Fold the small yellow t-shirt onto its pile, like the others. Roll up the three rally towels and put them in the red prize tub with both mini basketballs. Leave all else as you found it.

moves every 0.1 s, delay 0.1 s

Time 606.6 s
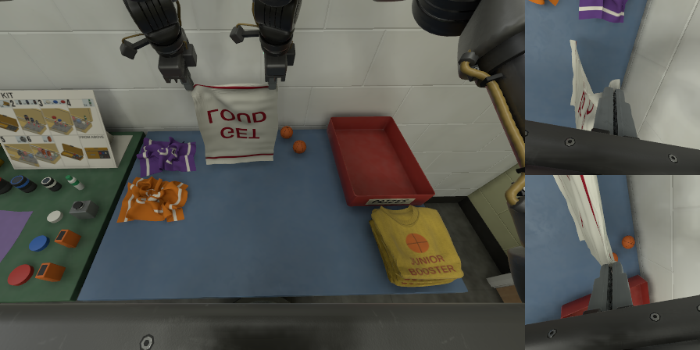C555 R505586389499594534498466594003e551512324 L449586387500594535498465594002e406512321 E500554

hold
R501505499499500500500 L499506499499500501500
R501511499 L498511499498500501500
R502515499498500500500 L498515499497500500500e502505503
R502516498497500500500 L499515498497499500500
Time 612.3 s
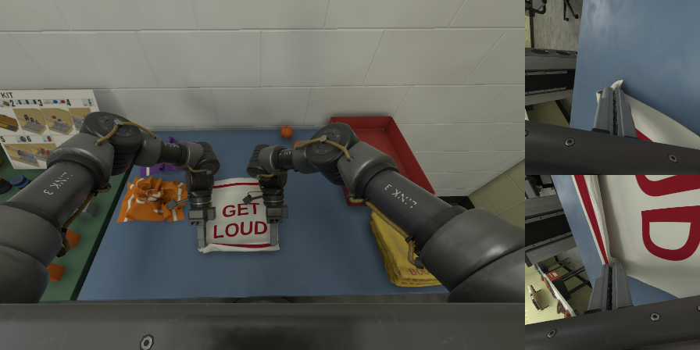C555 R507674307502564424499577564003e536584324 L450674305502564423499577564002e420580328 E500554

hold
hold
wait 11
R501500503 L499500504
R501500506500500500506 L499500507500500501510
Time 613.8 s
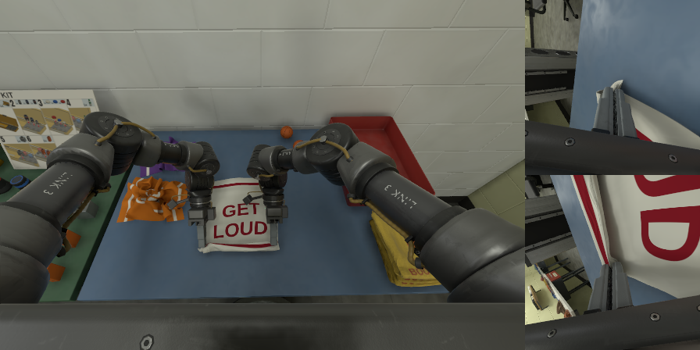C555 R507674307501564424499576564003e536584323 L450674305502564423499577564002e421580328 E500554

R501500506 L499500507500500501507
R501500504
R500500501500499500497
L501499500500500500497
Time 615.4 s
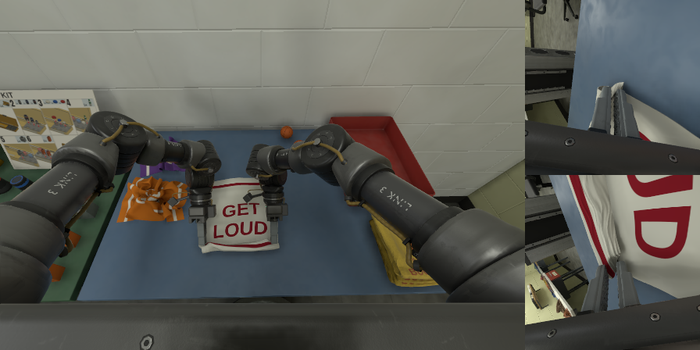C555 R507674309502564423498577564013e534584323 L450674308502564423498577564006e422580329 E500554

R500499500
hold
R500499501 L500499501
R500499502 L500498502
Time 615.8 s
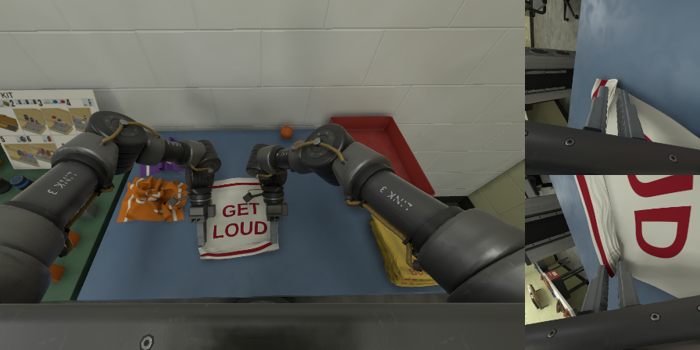C555 R507674309502564423498577564013e534584323 L450674308502564423498577564013e422580329 E500554

R500496505501500500500 L500496505501500500500
R500493509502500500500 L500493508502500500500
R500491511503500500500 L500491511503500500500
R500490511503500500500 L500490511503500500500
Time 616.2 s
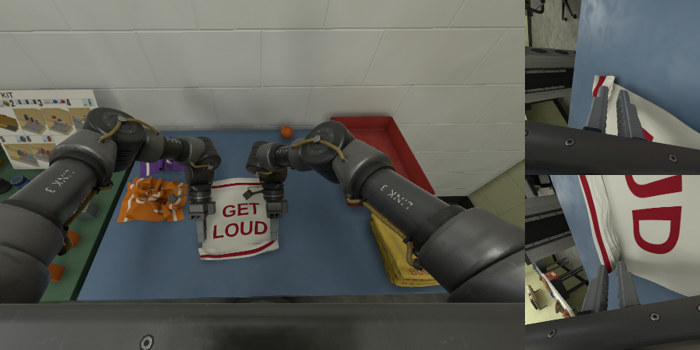C555 R507671312502566425498575566013e534581324 L450671311502566425498575566013e422578329 E500554

R500489508507500500500 L500488509507500500500
R500487506512500500509 L500486506512501500509
R498488502516500501500 L504489502516501500500
R494491498518500501518 L508493498518500501518e472483497
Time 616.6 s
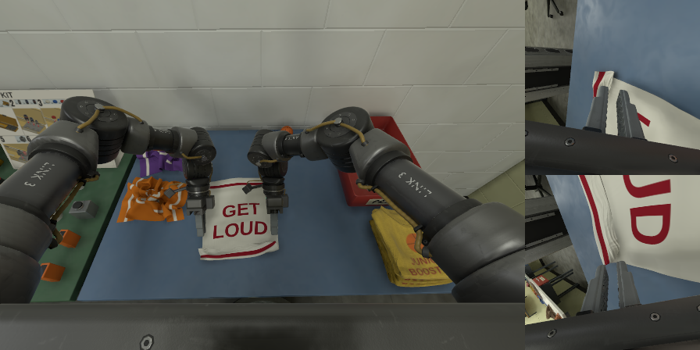C555 R507667315502576435498565576022e546576328 L450667313501576435499565576016e413571329 E500554

R492494496518500501500 L511495496518499501500
R492495495518500501509 L511495496519500500509
R492496495518500501500 L511496495518500500500
R492497495518500500510 L511496495518500500510
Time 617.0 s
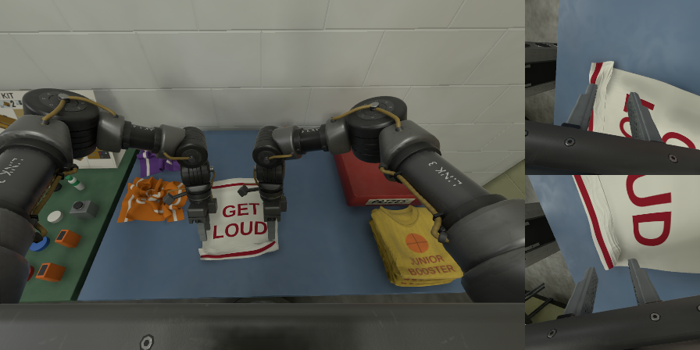C555 R504665313501590457497543590040e555573331 L455665312501590457498543590040e406567328 E500554

R493500495518500500500 L510500495518500501500
R493504494519500501509 L511504495519500500510
R493507494519500501500e492498500 L511507495518500500500
R493507494518500501510 L510507495518500501510
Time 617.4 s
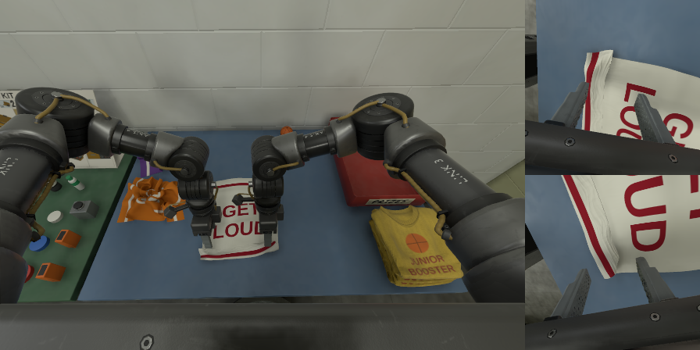C554 R501666311500598481498519598059e555572331 L459666310501598481498519598060e406568329 E500554

R493507494518500500500 L510507495518500501500e520506505
R493506495517500500500 L510506495517500500500
R496504496511500500500 L507504497511500500500
L503501498505500500500
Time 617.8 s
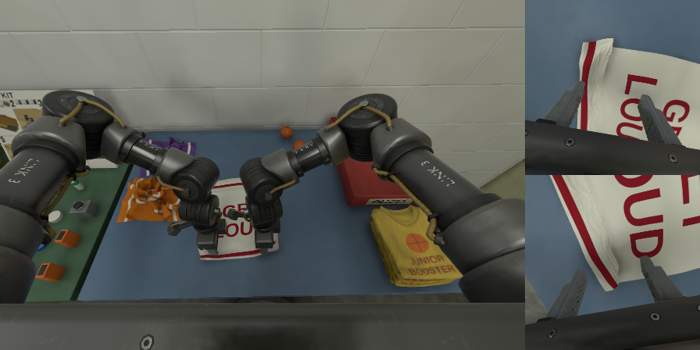C554 R498668309500600503498497600070e547572330 L462668308500600502497498600070e414570330 E500554

hold
R500500501500500500500
hold
hold
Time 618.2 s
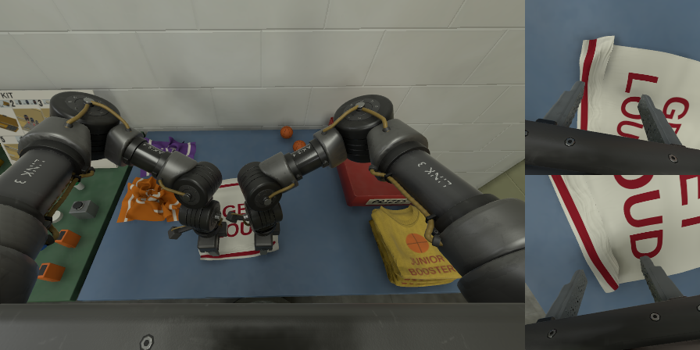C555 R498668309500600503498497600070e547572330 L463668308500600504497496600070e415570330 E500554

R503498499500479505497 L496498498501521495497
R507496499501459510500 L492496497502541490495
R509495499503448514500 L489495496504552487500
R508495498505449514496e548496503 L491495496506551487500e442500477
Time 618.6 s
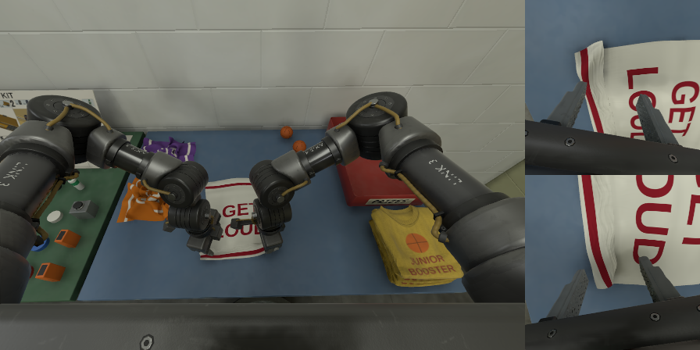C555 R500667309488599502456492589067e558571331 L460667307512599503540492591065e400571326 E500554

R509495498508449514500e547496500 L491495495509551487500
R509495499511450514497 L491495495511551487495
R509495499513451514500 L490495495514550487500
R508495498515451514500 L490495496516549486500
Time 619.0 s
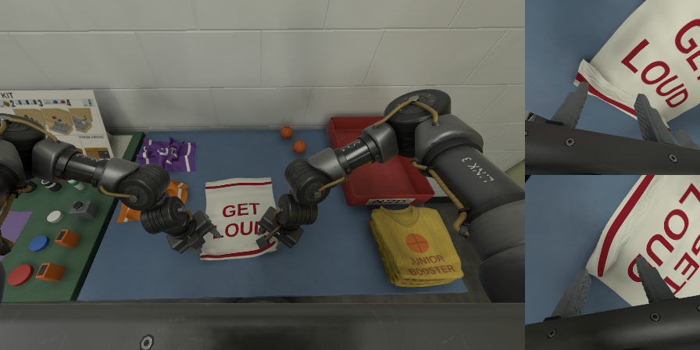C555 R504665308468595501413471540060e577571330 L456665305531595502585471544060e379572314 E500554

R507498499518452515500 L492498495519547486500
R505502498520455516497e547515483 L494502496521545485497e463508462
R504505498523457517500e544518481 L495505495524544485500e469509463
R503505498525459517500 L495505496526542485500e473508465
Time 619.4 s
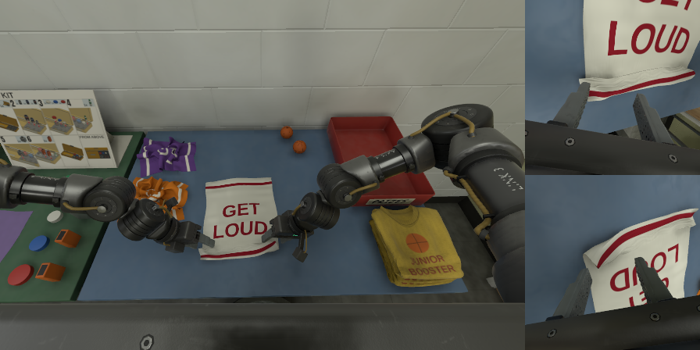C555 R506665308449586499417451473057e595576324 L454665304551586501584451477057e363575299 E500554

R503506499528460517500 L495506494528540485500e478510467
R502506498529461517497 L495506495531538484497e482508471
R502506498532463517500e532526472 L495506495533537484500
R503505499534465517500e529526471 L495505495535535485500
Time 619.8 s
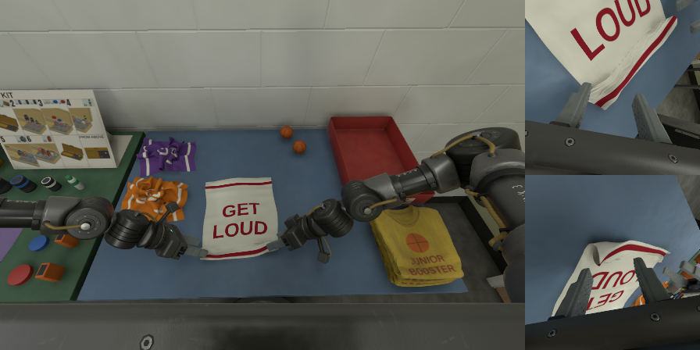C555 R507668307431573498458459419054e608584315 L452668302569572502546458422054e356578288 E500554

R503505499536467517500e522522475 L496505495536533485500
R503505499537469517500e514516482 L495505495538530486500
R502505499528478513500e508511488 L496504497529522489500
L497502498514510495497
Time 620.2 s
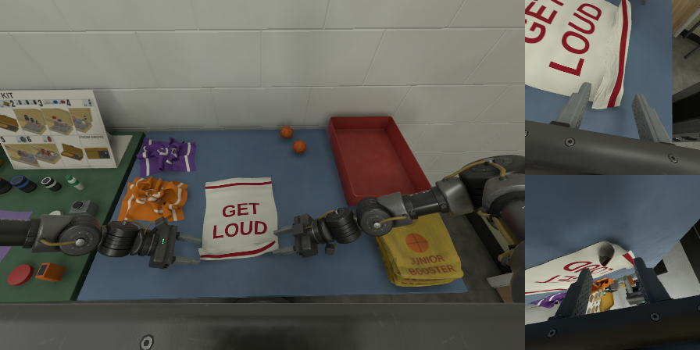C555 R508670307418557498500497400054e615591308 L450670300582557503505497400054e354581282 E500554

L500501500503503498497
R500500499500500500500 L501500500500500500497
hold
hold
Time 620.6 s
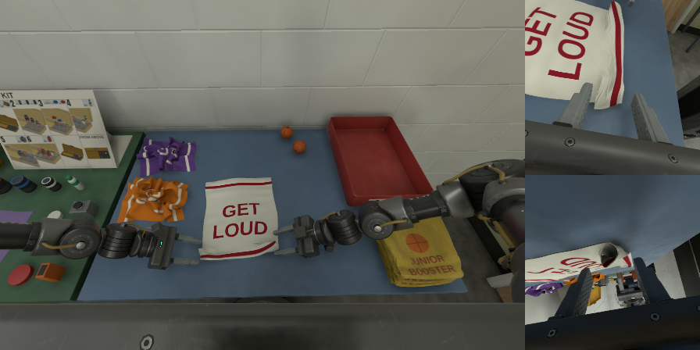C555 R508670306417556498502500400054e615591307 L450670300583556502502500400051e354582282 E500554

hold
R498504500500500500494 L503504500
R497508500500500500490 L506508500500500500496
R496511500 L508511500
R496511500 L507511501
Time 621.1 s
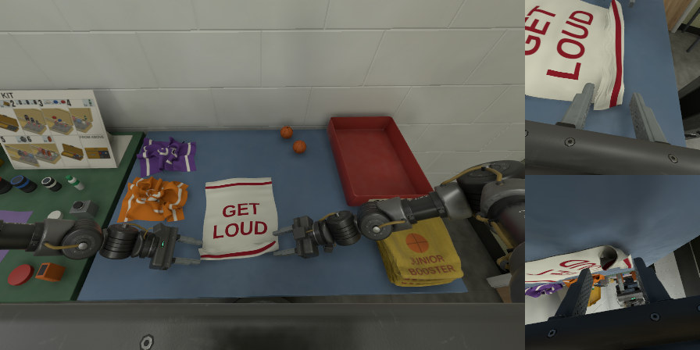C555 R507672306417556498502500400043e613593307 L451672300583556502502500400047e356584284 E500554

R496509499 L505510500
R497507500 L504508500
R499505501 L501505500
R500503500 L500503500
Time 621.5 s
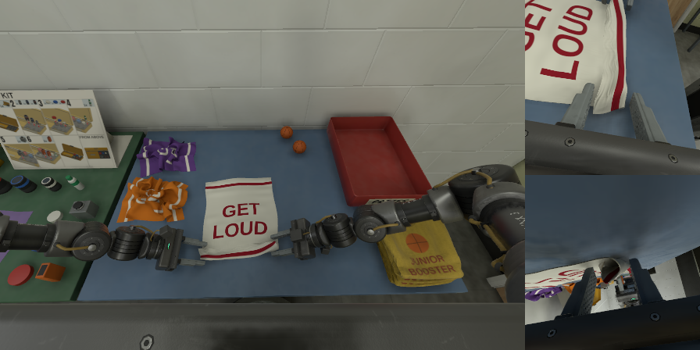C555 R506675306417556498502500400044e612596307 L453676300583556502502500400047e358587285 E500554

L500501500
hold
R500501500500500500492 L500500500500500500491
hold
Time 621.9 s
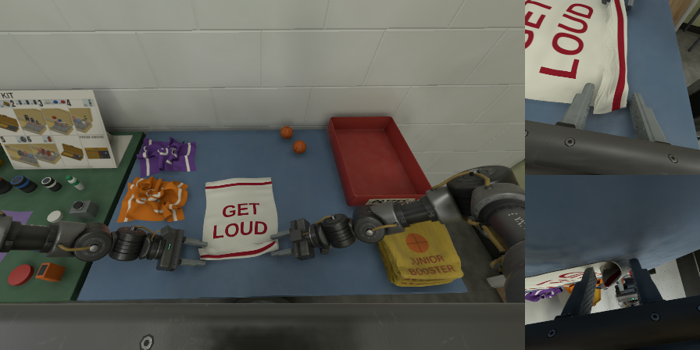C554 R506676306417556498502500400043e612596307 L453676300583556502502500400047e358587285 E500554

hold
R500500499500500500497
R500500499500500500490
hold
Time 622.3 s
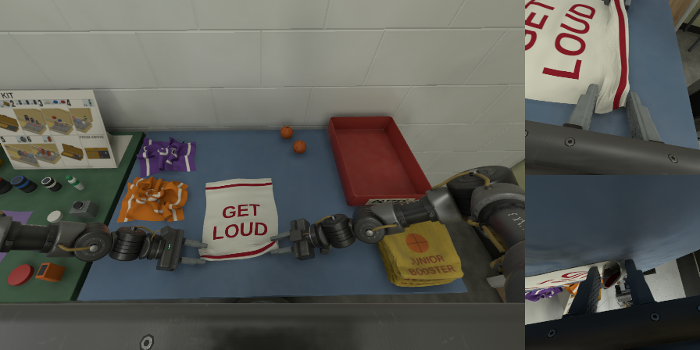C555 R506676306417556498502501400026e612596307 L453676300583556502502500400038e358587285 E500554

R500500500499500500509
hold
hold
hold
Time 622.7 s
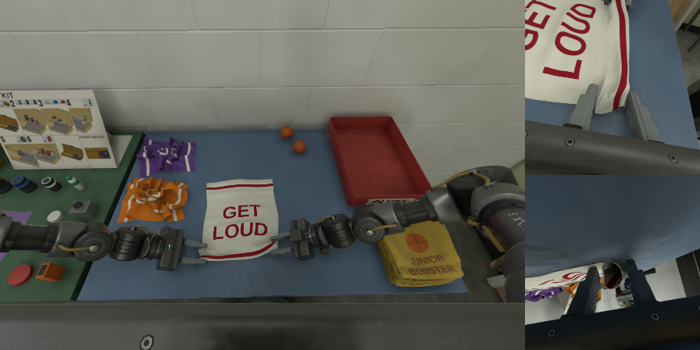C555 R506676306417556498502500400035e612596307 L453676300583556502502500400038e358587285 E500554

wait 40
R500501500500500500490 L500500500500500500490
R500501500500500500490
hold
hold
hold
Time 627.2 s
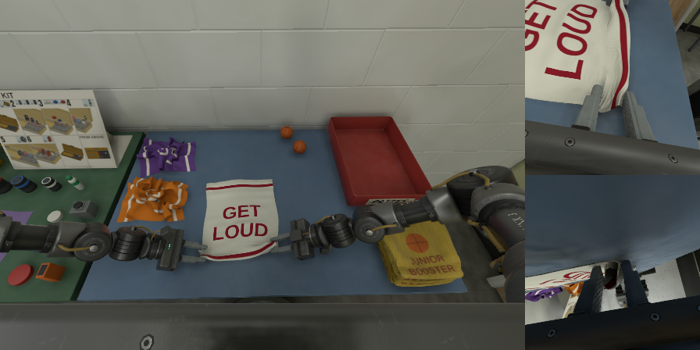C555 R506676306417556498502500400025e612596307 L453676300583556502502500400028e358587285 E500554

hold
R500500500500500500493 L500500500500500500490
hold
R500501500500500500493
hold
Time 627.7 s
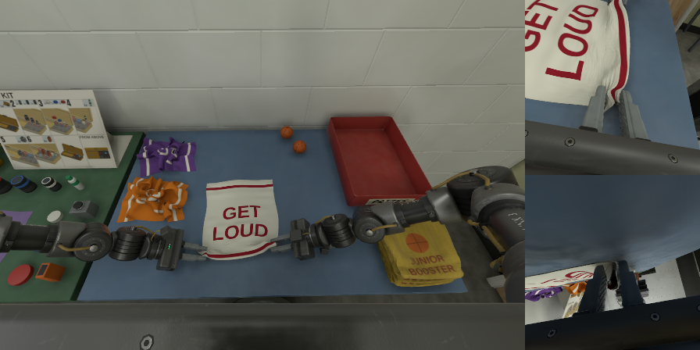C555 R506676307417555498502500400018e612596307 L453676300583556502502501400018e358587285 E500554

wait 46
R500500500500500499491 L500500500499500500491
hold
hold
hold
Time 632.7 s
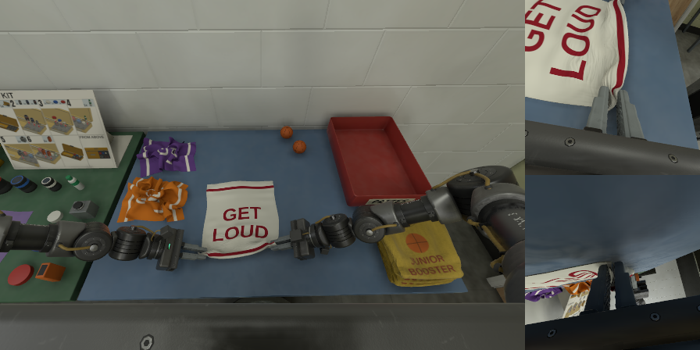C555 R506676307417556498502500400008e612596307 L453676300583556502502500400009e358587285 E500554

R500501499500500500495 L501501500500500500495
L501501500500500500495
hold
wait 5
R501492503497501503500 L499491505498498497500
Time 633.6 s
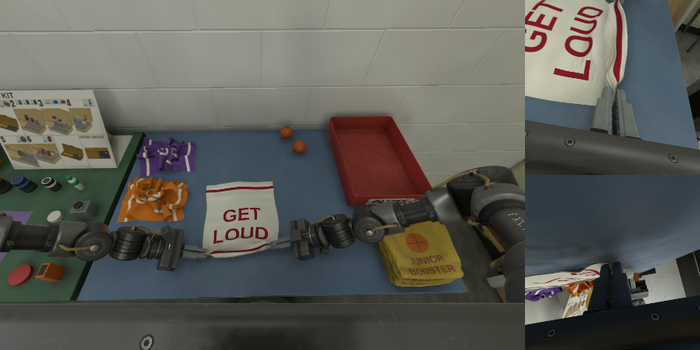C554 R506676306417556498502500400003e612596307 L453676300583556502502500400005e358587285 E500554

R501483506495503506500 L498483510496497494500
R501476509493504509500 L498477513494496491500
R501476508491505509500 L498477512492495491500
R502480508480510508500 L498480513481490491500
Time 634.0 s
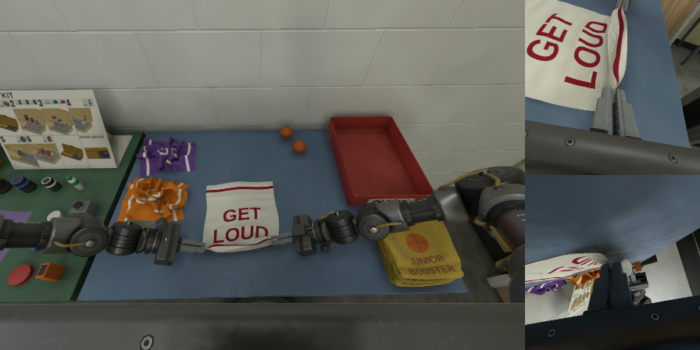C555 R506668309412547498498491400003e616594305 L452668304588547502507491401005e356585283 E500554

R501485508467516507500e508501493 L498484513468484492500
R501492506456521504500e506504493 L499492510456479494500
R501496504449524501500e505505493 L499497506449476496500
R501499503446524498500 L500500504446475498500
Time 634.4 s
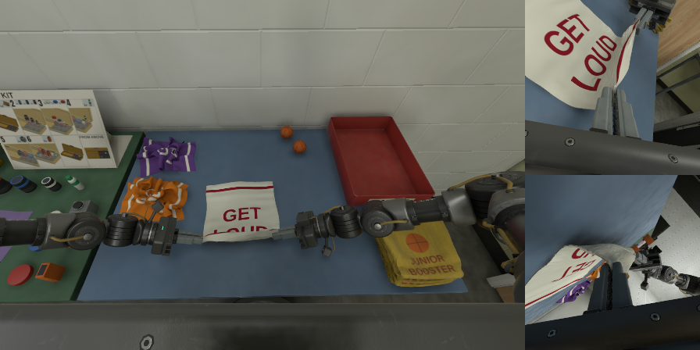C555 R507664311409540498475440424003e618595302 L452664308591541502528440425004e355585281 E500554

R500499503446524498500 L499499504446476499500
R500500503445525498500 L499500504445475499500e500502498
R501501503445525498500 L499500504445475498500e500502498
R502501503445524498500 L499500504445475498500
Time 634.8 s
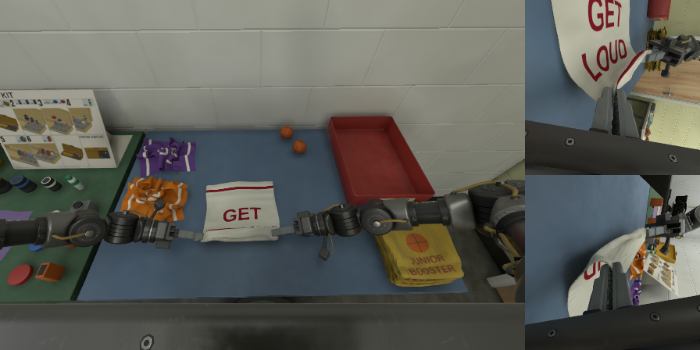C555 R506664313409540497460409496003e619598299 L452664310591540502540409498005e355586280 E500554

R502500503446524498500 L498500504446476499500
R502500503445525498500 L498500504445476499500
R503501503446525497500e503505493 L498501504445476499500
R503501503446525497500 L498500504445476499500
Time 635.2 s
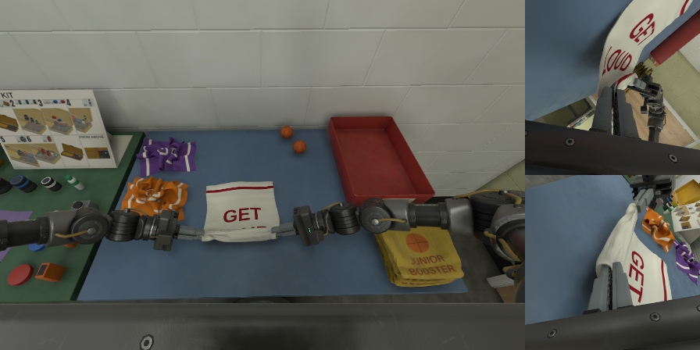C554 R506663314408540497470435570003e620601296 L453664312592540502527435571004e355589279 E500554

R503501503448523497500 L497500504448477499500
R503501502465515498500 L497500503466484500500
L497500501486493501500
R502501501498502499500
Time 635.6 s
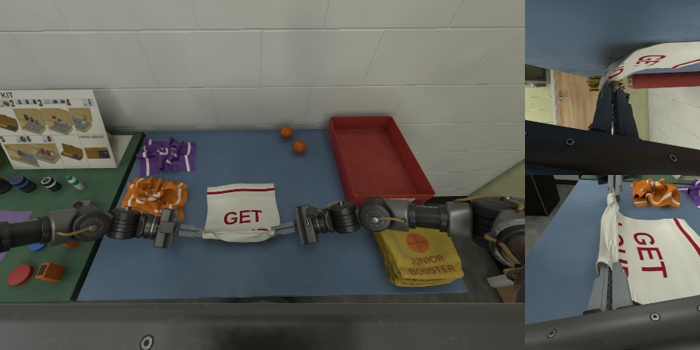C555 R506663314408540497487478597003e620603294 L452664313592540502507478597004e355590278 E500554

hold
hold
R503501500
R503501500490504498500 L498500500490495500500
R502500500471513498500e501500498 L499500500471487500500e500499500
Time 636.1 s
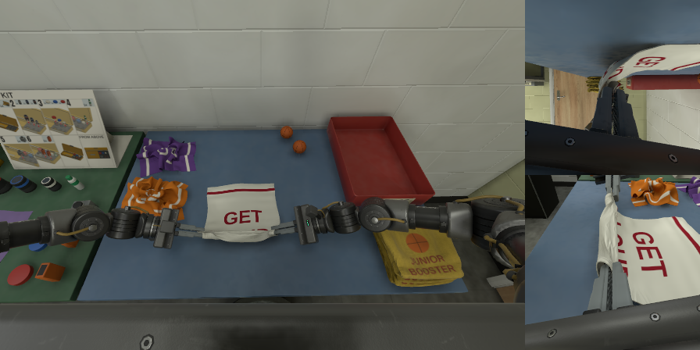C555 R506663314408540498489479597003e620603294 L452664313591540502507479597004e355590277 E500554

R501500500456519498500 L499500500456481499500
R501500500450522498500 L500500500450478499500
R501501500449522497500 L500500499449477499500
R501500500448523497500 L499499500448477499500
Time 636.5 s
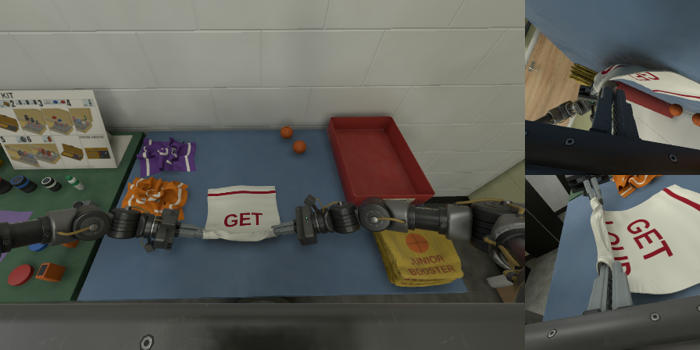C555 R506664314408540498514537592003e620606291 L453664313591541502482537591004e355592276 E500554

R501500500449523498500e500505494 L499500500449477499500e499502497
R501501499449523498500 L499500500449477499500
R501501500448523498500 L500500500448477499500
R500500500448523499500 L500500500449477498500
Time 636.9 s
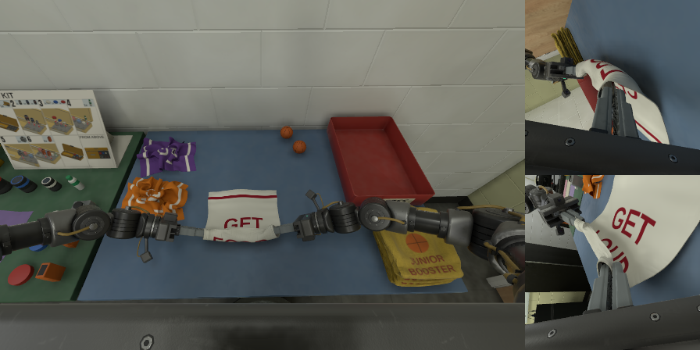C555 R506664314409541498537585538003e620608288 L453664313591541502461585537004e355593274 E500554

R500500500448523499500e499506494 L500500500448476498500
R500500499448523499500 L500500499448476498500
R500500500455520499500 L500500500455480499500
R500500500468514499500 L500500500468486499500
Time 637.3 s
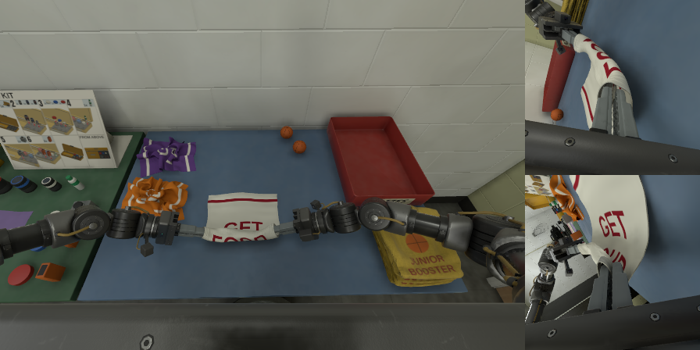C555 R506664314409540498538585463003e620611286 L452664313591541503463584461004e355595272 E500554

R500500500478510499500 L500500500478490499500e500500501
R500500500483508499500 L500500500482492499500
R500500500483507500500 L500500500483493499500
R499499500483507500500e495511490 L500500500483493500500
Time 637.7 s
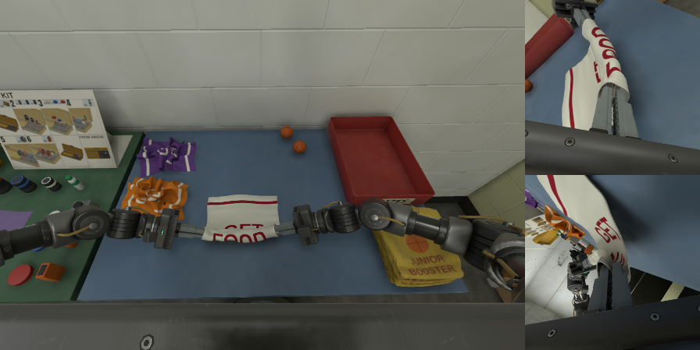C555 R506664314409541498532568433003e619612284 L452664313591541502472567432004e355595272 E500554

R500500500487506500500e493518482 L500500499487494500500
R500500499493503500500
R501500499498501500500 L500500500498499500500
L500500500
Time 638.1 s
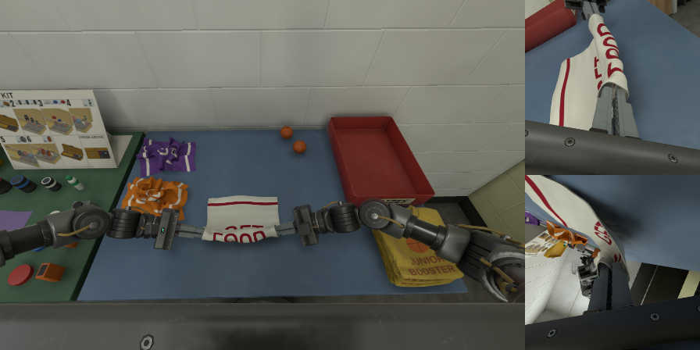C554 R506664314408540498527557422003e618617280 L452664313591541502477557421004e355596272 E500554

hold
hold
R500505494503498495500 L500505494504502505500
R500510488507496490500 L500510488507503510500
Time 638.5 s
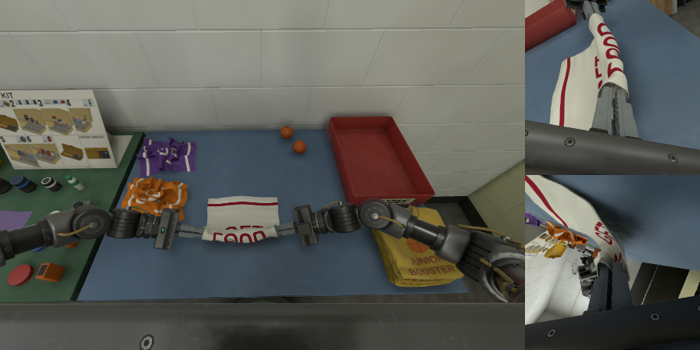C555 R506664314409541498527556422003e618617280 L452664313591541502476556421004e355595272 E500554

R500513484509495488500 L501513484508504512500
R500513484509495488500 L501513484508505513500
R500513486507496488500 L501513486506505513500
R501513488505497488500 L500512489504504512500
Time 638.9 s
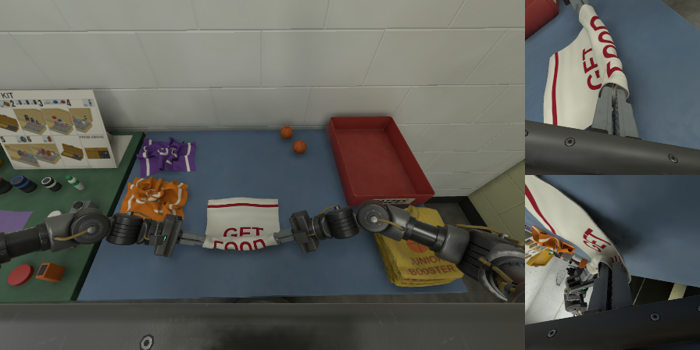C554 R506669308417555498541560431003e617617281 L453669307583556502462560429004e355595272 E500554

R501513489504497488500 L500513490503503511500
R501512491504497489510 L500512490504503511510
R500508494503497493504 L500508492503502507503
R500503497501499497506 L500503497501501503500
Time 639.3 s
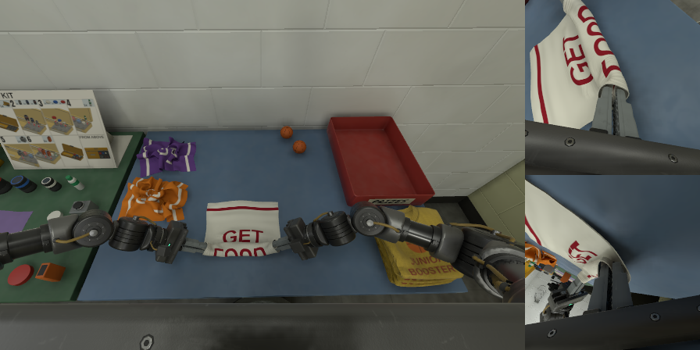C555 R506674304426567498553556436003e615617283 L453674303574568502450557434014e356595272 E500554

L500500500499500501496
R500500500500500500500
L500500500500500500500
R501499500 L499500500
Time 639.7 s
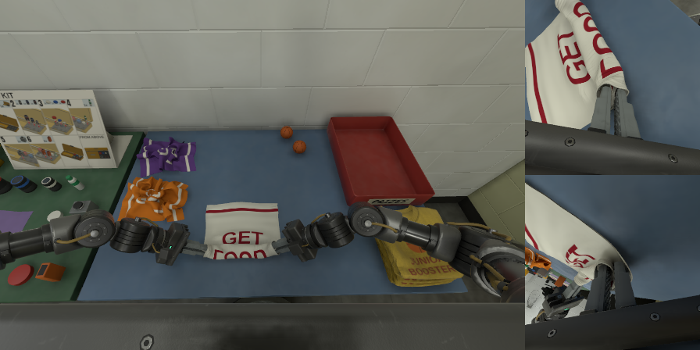C555 R506674304427568498554556437007e614617283 L453674303573569502449556434010e356595273 E500554

R504497500501499500500 L495498499501501500497
R508495500 L492496499
R511495500502498500500 L490494499502502500500
R511494500502498500500 L489494500503502500503
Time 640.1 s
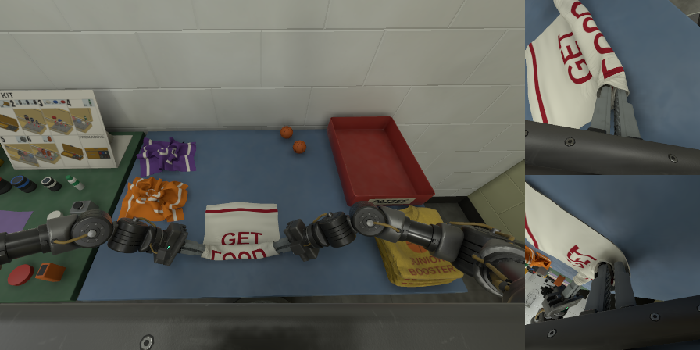C555 R508673304427568498555557438007e617616283 L451673302573568502449556435006e354593271 E500554

R512493501505495501500 L488493500506505500500
R511491501509492501500 L489492500508508500500
R512491500511490500500 L489491499510510500500
R510491500510490500500 L490491499510510500500
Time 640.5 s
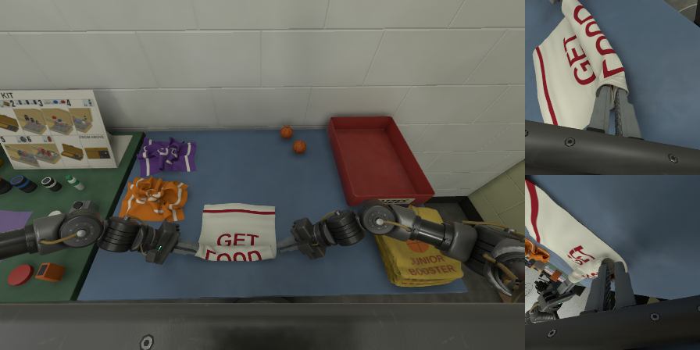C555 R513670304427568498559562448007e621612282 L446670302573568502444562445008e352589270 E500554

R507494500507494500500 L493494500507507500500
hold
hold
hold
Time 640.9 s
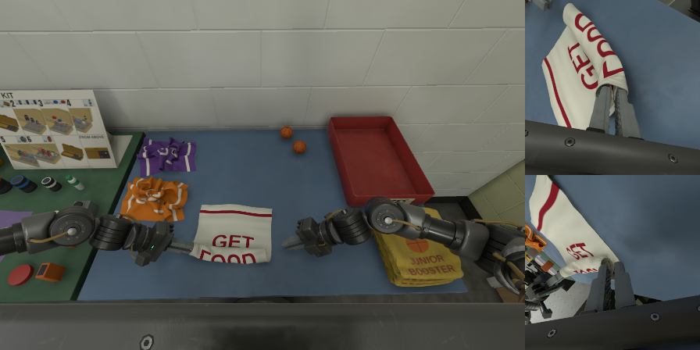C555 R515668304427568499562566458007e623611282 L444668302573568502440566455008e350588269 E500554

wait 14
R500500500500499500500 L500500500500500500503
R500500500502497500500 L502503499
R499500500505495500503 L504506499500500500506
R499500499507494500500 L505508499
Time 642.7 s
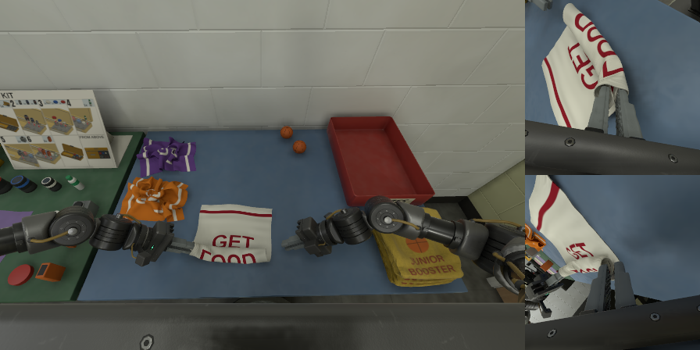C555 R515668304427568498563566460007e622611282 L444669302573568502440566455014e351589269 E500554

R499499499507494501504 L505508500500500500503
R499499499507494501500 L505508499
R499500500507494500500 L505508499
R499500500507493500500 L503505499502501501500
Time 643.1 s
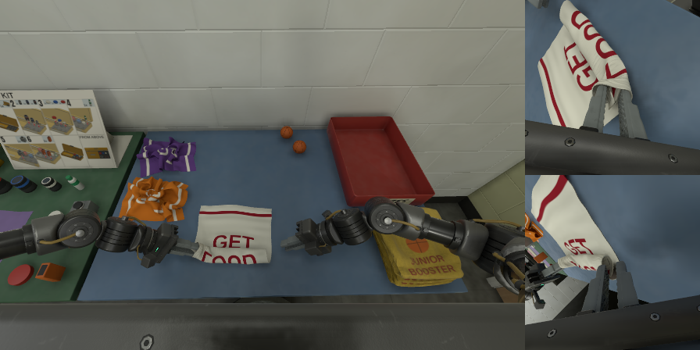C555 R515668304427568499566570473011e622611282 L446672302573568501440566455017e353592270 E500554

R499499500507493500503 L499502500504503501500
R499499499506494500500 L494497500508507500500
R499500499506494500500 L490493500512511500500
R499500499507494500500 L487491500514513500500
